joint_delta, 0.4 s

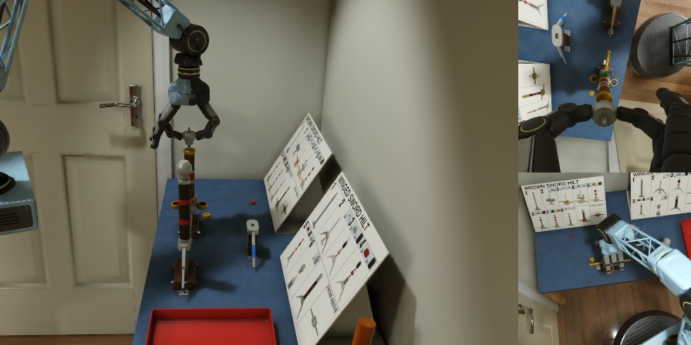R joints 18 14 24 115 -7 52 -153, 600 32 294, -1 0 -100, -96 29 1, 34, tips 0 -30 157, 30 95 176, 0 27 159, -30 99 175. Torso joints 447. Camera 113 -1361 791, 42 82 -37, 90 -44 4

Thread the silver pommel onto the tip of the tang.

R499505499505497490503486t500508497i500500500m500486494r500500500
